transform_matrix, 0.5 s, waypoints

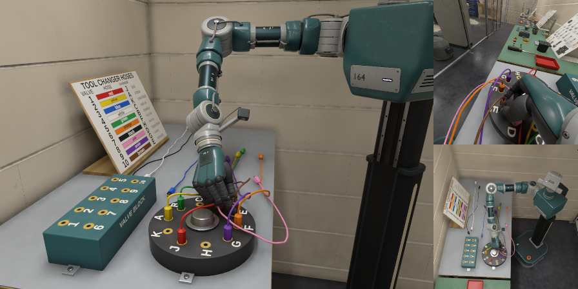R 496 2 61, -32 34 -89, 71 70 1, 1, tips 16 35 124, 16 58 126, 6 44 65, -10 41 57, -21 41 52. Base. Camera 809 504 404, -45 -83 -32, -88 47 1
matrix: -0.628 0.711 -0.316 0.496 0.626 0.703 0.336 0.002 0.461 0.013 -0.887 0.061; gripper: 0.001; thumb: 0.016 0.035 0.124; index: 0.016 0.058 0.126; middle: 0.006 0.044 0.065; ring: -0.010 0.041 0.057; little: -0.021 0.041 0.052
base: 0.000 0.000 0.000

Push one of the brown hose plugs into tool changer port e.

matrix: -0.626 0.710 -0.323 0.494 0.628 0.705 0.330 0.000 0.462 0.003 -0.887 0.050; gripper: 0.000; thumb: 0.019 0.068 0.108; index: 0.023 0.023 0.107; middle: 0.006 0.045 0.063; ring: -0.010 0.042 0.056; little: -0.021 0.042 0.051
